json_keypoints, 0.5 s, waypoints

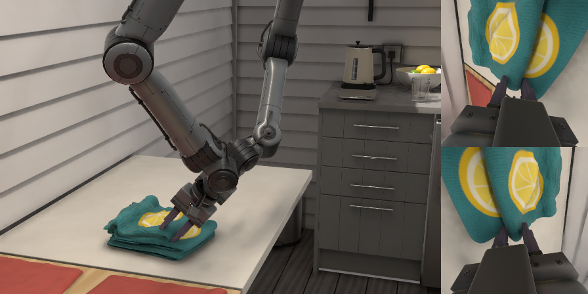R 287 -91 65, 64 5 -77, 77 6 64, 33. L 270 66 66, 64 5 -77, -76 -7 -64, 32. Base. Camera -414 1242 647, 41 -87 -26, -91 -42 -1
{"right": {"points": [210.2, -97.0, 157.5, 266.7, -92.9, 48.5, 307.0, -89.6, 82.2]}, "left": {"points": [193.5, 60.5, 158.2, 250.3, 64.2, 49.4, 290.3, 67.8, 82.9]}, "base": [0.0, 0.0, 0.000]}

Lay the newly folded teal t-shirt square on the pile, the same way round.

{"right": {"points": [214.6, -96.4, 154.0, 274.9, -92.0, 48.2, 307.5, -89.3, 75.5]}, "left": {"points": [197.3, 61.1, 154.9, 257.9, 65.2, 49.3, 290.2, 68.1, 76.4]}, "base": [0.0, -0.1, 0.000]}
